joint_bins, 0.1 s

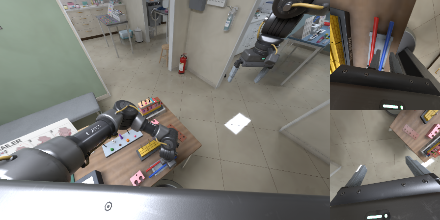R joints 126 34 -121 87 -84 30 136, 560 -337 1315, 0 0 -100, 0 100 0, 110. L joints 63 -6 -119 94 -65 -28 -42, 305 -4 858, 0 0 -100, -79 -61 0, 25. Torso joints 931. Base. Camera 126 3 1620, 62 3 -78, 4 -100 0

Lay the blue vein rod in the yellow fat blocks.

128 128 128 128 128 128 128 255 126 128 127 125 131 127 125 59 128 128 128 128
